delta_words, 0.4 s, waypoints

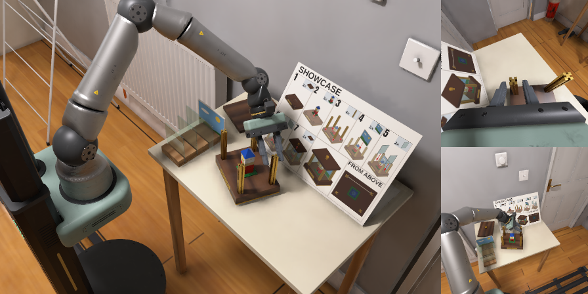R 154 918 829, 24 71 -66, -94 0 -33, 34. Camera 1850, 0 72 69, 100 -1 0

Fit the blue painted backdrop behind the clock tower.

R left 15 up 48 away 30 tipaway 4 ccw 3 tipleft 2
